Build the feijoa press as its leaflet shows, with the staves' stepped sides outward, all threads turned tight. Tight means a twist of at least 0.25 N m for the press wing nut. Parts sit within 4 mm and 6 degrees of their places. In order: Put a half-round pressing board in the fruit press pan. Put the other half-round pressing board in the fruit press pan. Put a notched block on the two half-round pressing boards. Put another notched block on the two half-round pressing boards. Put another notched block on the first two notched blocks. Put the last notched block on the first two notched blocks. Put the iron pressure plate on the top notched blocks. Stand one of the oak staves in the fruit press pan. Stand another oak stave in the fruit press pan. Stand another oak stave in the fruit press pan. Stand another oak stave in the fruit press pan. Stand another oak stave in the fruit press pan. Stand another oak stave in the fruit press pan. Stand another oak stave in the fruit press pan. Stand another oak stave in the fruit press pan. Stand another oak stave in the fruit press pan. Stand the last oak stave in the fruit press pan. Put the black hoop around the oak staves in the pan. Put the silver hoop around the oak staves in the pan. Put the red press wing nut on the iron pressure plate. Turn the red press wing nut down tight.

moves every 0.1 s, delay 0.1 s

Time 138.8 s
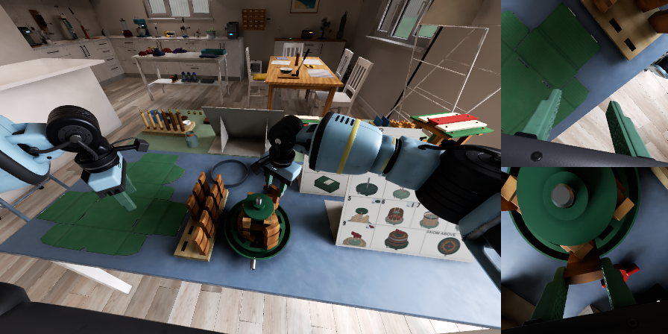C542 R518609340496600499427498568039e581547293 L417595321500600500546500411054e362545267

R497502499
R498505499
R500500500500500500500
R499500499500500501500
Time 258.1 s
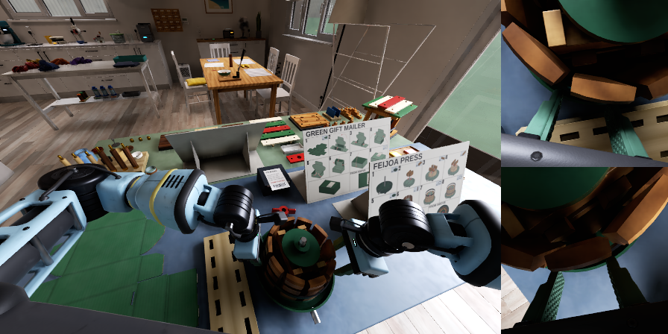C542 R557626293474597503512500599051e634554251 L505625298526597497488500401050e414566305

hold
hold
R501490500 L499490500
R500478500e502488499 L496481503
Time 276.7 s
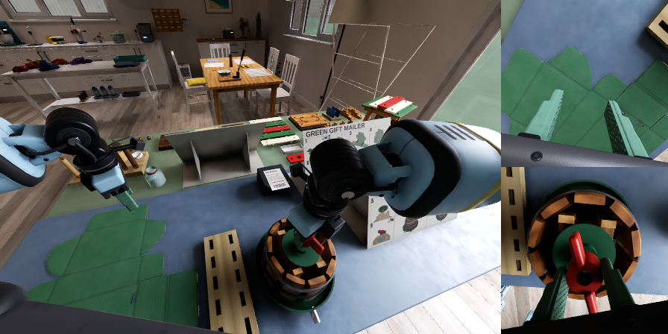C542 R531597296500600501596500528038e606532281 L417595320500600500563500422050e362544266

R500500500499553500500
R500500500499553500500
R500500500500553501500e500495499
R500500500500549501500
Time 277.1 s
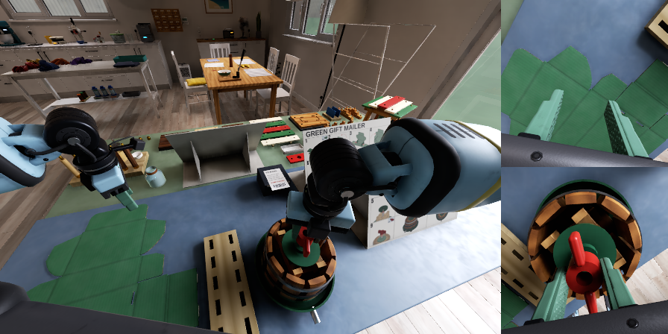C542 R531597296500600500588500452038e605530281 L417595320500600500563500422050e362544266

R500500500500531501500
hold
hold
hold
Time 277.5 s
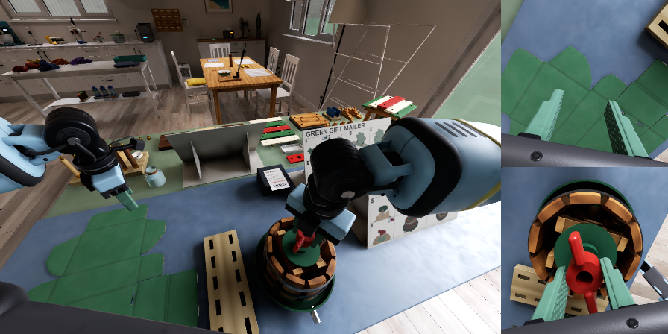C542 R531597296500600500571500430038e606530281 L417595320500600500563500422050e362544266

R500501500500500500511
hold
hold
hold
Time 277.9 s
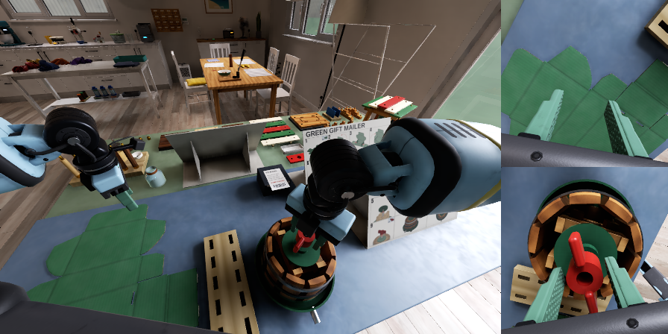C542 R531597296500600500571500430049e606530281 L417595320500600500563500422050e362544266

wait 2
R500492500
R500483500
R500481500
R501485498500499500460
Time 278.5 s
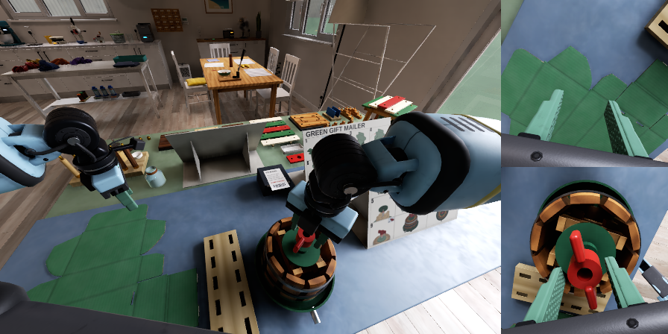C542 R531592296500600501571500430049e606527280 L417595320500600500563500422050e362544266

R507492492499494500460
R513498487499487500460
R516502483499483500500e516500488
R515504484500482500500
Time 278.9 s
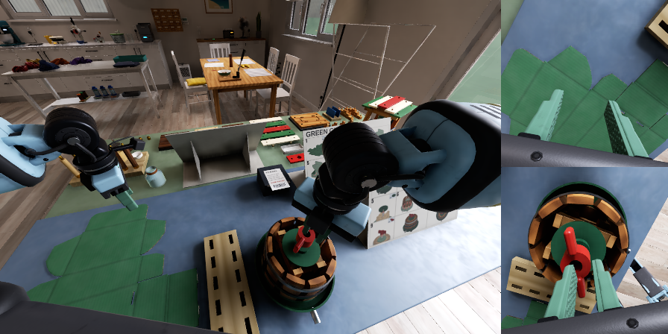C542 R534590292500600500580500440006e611527276 L417595320500600500563500422050e362544266

R507507488500482500500
R498511491500483500500
R493511494500489500500
R494509496
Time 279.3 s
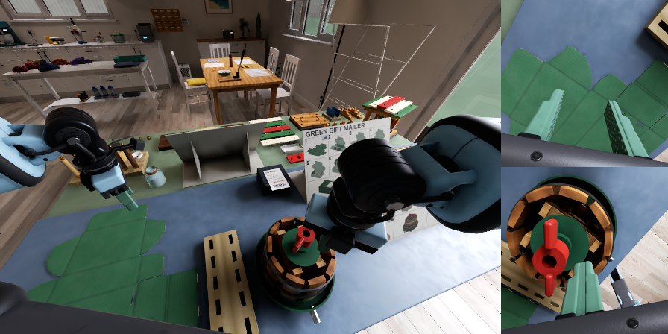C542 R536593287500600500592500461000e612529276 L417595320500600500563500422050e361544266

R497505498
R499502499500500500500
hold
hold
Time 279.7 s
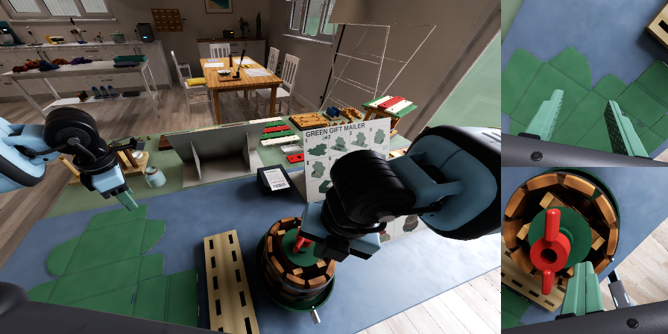C542 R535595286500600500593500463000e611530277 L417595320500600500563500422050e362544266

R490500499500496500500
R479500499500491499500
R469500506500487499500
R465500516500484500500
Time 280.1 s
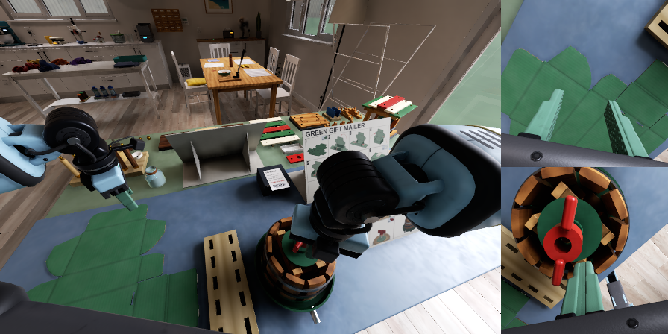C542 R527595287501600500597499474000e603530282 L417595320500600500563500422050e362544266

R474501529500482501500
R490501539500482500500e488502507
R510501539500482500500
R526500533500482500500
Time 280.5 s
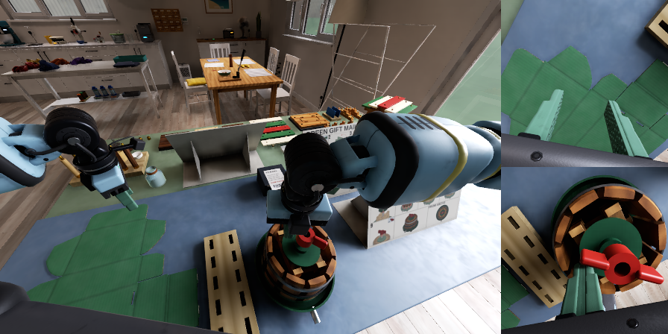C542 R522596301501600499600499500000e597531286 L417595320500600500563500422050e362544266

R538501517500482500500
R542501499500482500500
R537501480501482500500
R525501467501482500500
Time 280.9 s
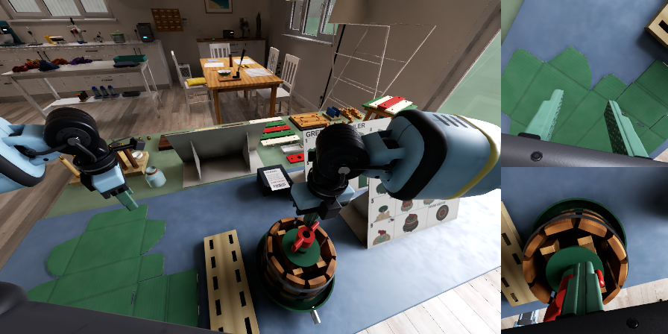C542 R539596300500600500595500530000e611534277 L417595320500600500563500422050e361544266

R506501460500482500500
R488501460499482499500e498495502
R471501471499482499500
R461500485500482500500
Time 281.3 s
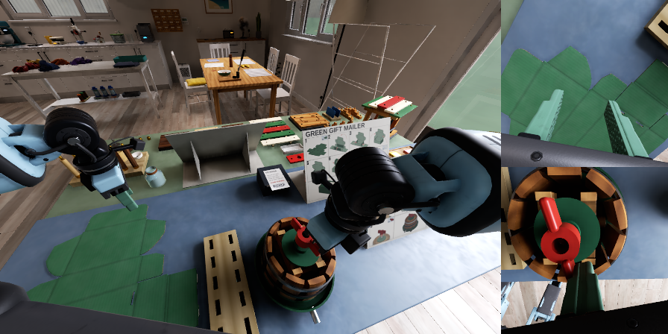C542 R533596286500600500584500555000e611533278 L417595320500600500563500422050e361544266

R459501504500482500500
R464501521499483500500
R479501535499483500500
R496500541500482501500
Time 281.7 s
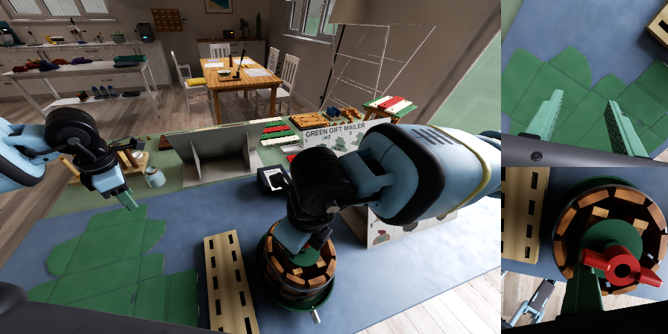C542 R521597296501600499567500575000e597534286 L417595320500600500563500422050e362544266

R516500538500482501500e510502495
R531501528500482500500
R540501512501482500500
R541501493501482500500
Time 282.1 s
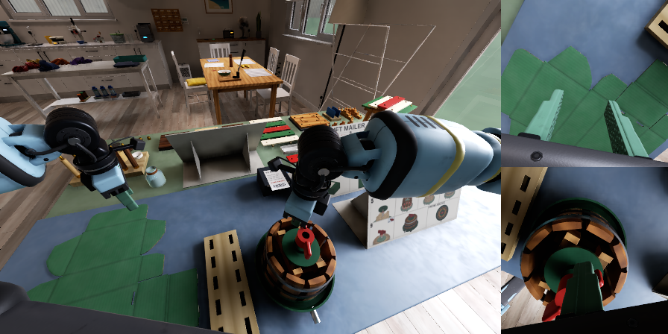C542 R532597306500600499547501588000e605535282 L417596321500600500563500422050e362544266

R533500475501482500500
R519501464500482499500
R500501460500482499500
R482501462499482500500e490496507
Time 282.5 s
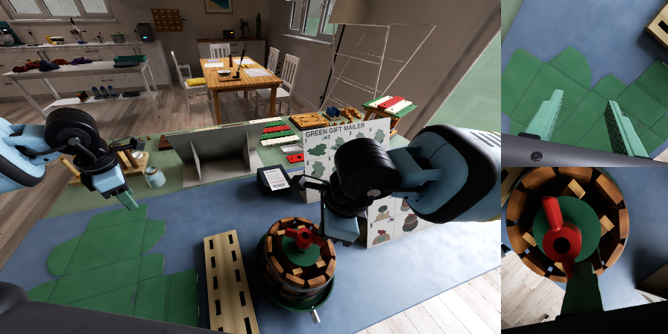C542 R540597293500600500522500597000e615536275 L417595321500600500563500422050e361544266

R467501475499482500500
R459501491500482500500
R460501511500482500500
R468501526499482500500
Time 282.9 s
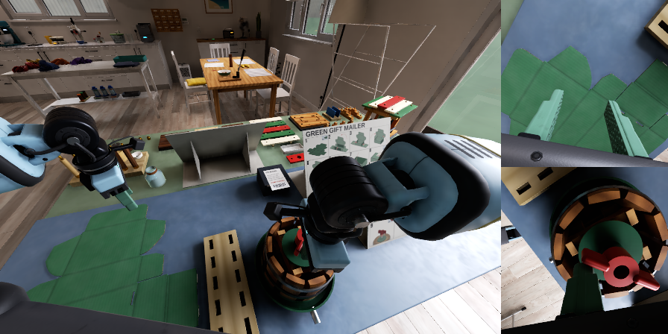C542 R523598289501600500492500600000e602535284 L417595320500600500563500422050e362544266

R485500537499482500500
R502500542500482500500
R521501536501483501500
R535501524501483500500e525501486
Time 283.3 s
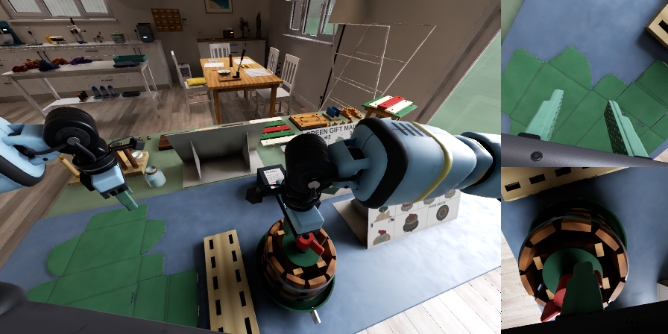C542 R527598305500600499466500594000e600537286 L417595320500600500563500422050e362544266

R542501505500482500500e534499479
R540500487500482500500
R528501470500482500500
R513501461500482499500
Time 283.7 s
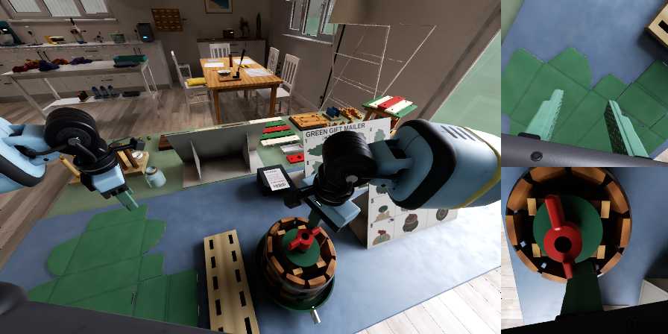C542 R540598298500600500442500582000e613538276 L417595320500600500563500422050e361544266

R494501460500482499500
R477501465500482500500
R464501480499482500500e469497523
R458501497499482500500e461496527
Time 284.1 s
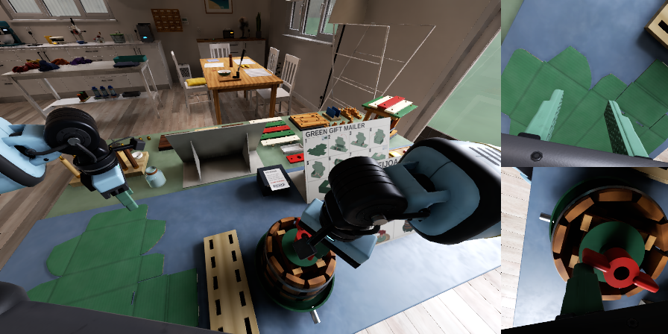C542 R532599286500600500425500566000e609537280 L417595320500600500563500422050e361544266

R463501517500482500500
R473500530500483500500
R489500531500486500500
R500500525500489500500
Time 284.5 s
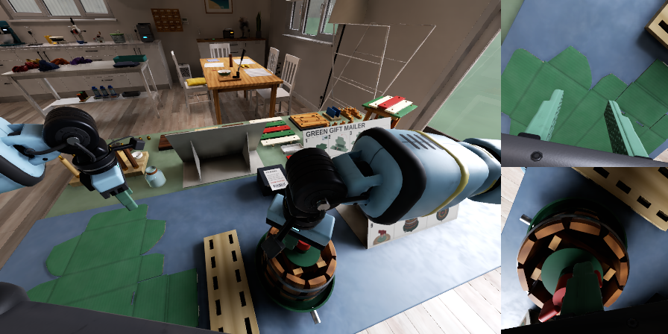C542 R521599295501600500411501545000e597538287 L417595320500600500563500422050e362544266

R504501515500494501500
hold
hold
R500500500
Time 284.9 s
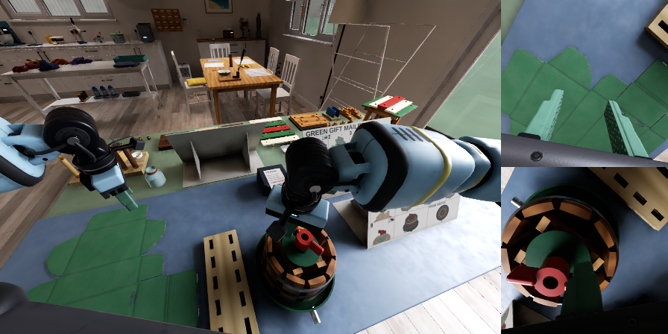C542 R522599299500600499409500541000e598538287 L417595320500600500563500422050e362544266

R500499499
R499493497
R498486495500497500500
R499483495500486499500
R502485496500473499500
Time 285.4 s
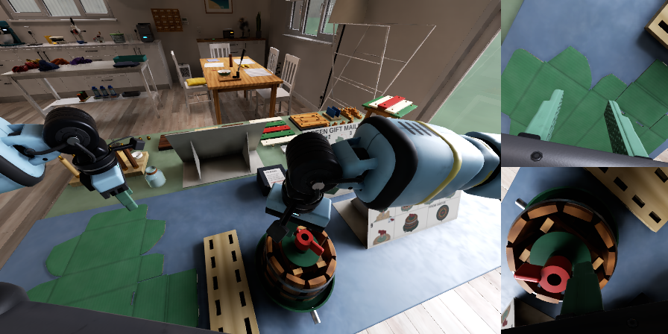C542 R521593298500600500404500527000e597536286 L417595320500600500563500422050e362544266

R511492496500462500500
R520498495500458500540e520500489
R522500496500460500540
R519501498500466500540
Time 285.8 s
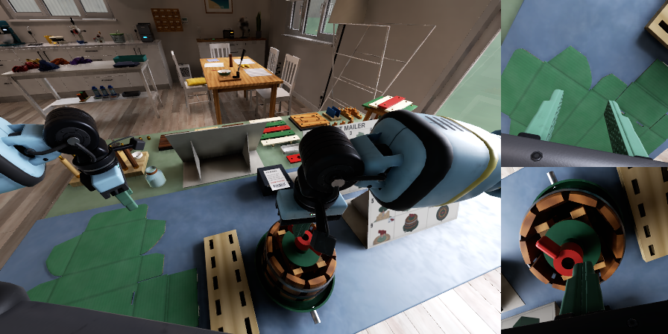C542 R529592296500600500405500470021e604536283 L417595321500600500563500422050e361544266

R511503499499479499540
R504504500
R500503500500499500500
hold
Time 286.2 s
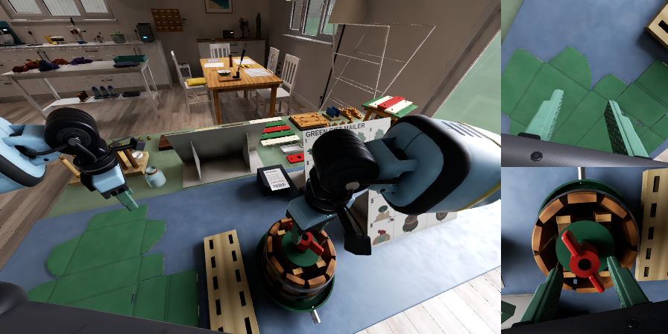C542 R531593296500600500409500458054e607538281 L417595320500600500563500422050e362544266

hold
hold
R500507501500502500500
R499515501500504500500
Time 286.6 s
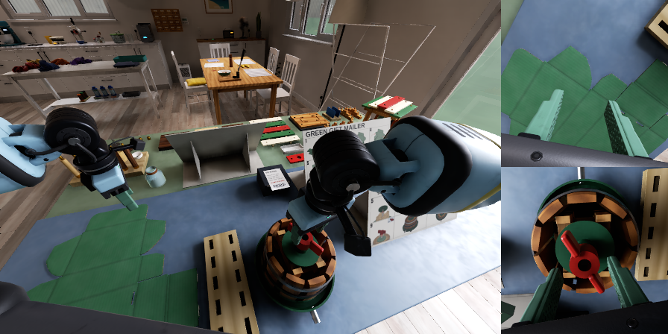C542 R531595296500600500408500460054e607538281 L417595321500600500563500422050e362544266

R499519500
R500518500
R501511500
hold
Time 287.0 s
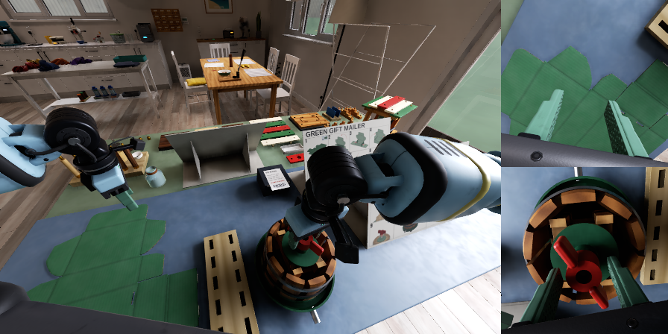C542 R531601296500600500408500462054e607542282 L417595320500600500563500422050e362544266

R500500500
hold
R500500500500500500470
hold
hold
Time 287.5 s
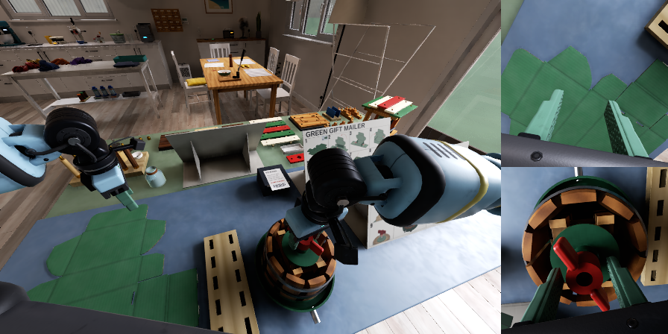C542 R531601296500600500408500462038e607542282 L417595321500600500563500422050e362544266

hold
hold
hold
R500500500500518500500
R500500500500536500500e498497501
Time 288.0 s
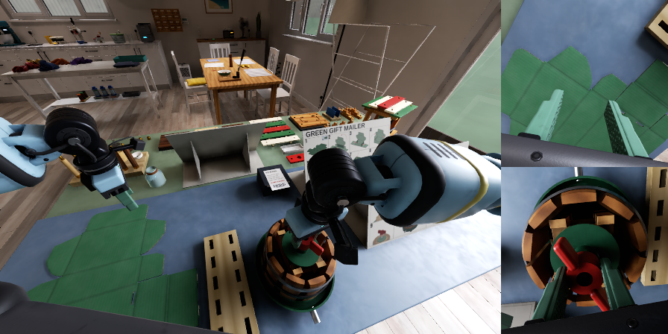C542 R531602296500600500404500471037e607542282 L417595321500600500563500422050e362544266

R500500500500543500500
R500500500500543500500
R500500500500543500500
R500500500501544500500e500498500
